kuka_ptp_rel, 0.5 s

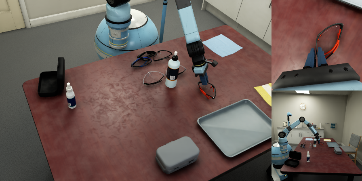R joints -59 47 -7 94 47 25 113, 576 664 787, 2 41 -91, 99 -13 -4, 12. Camera 1795 603 1819, -69 -19 -70, -30 95 3

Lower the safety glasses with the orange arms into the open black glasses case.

PTP_REL {A1 -0.06, A2 0.10, A3 -0.07, A4 -0.13, A5 -0.03, A6 0.05, A7 0.07}
GRIP(4.4)
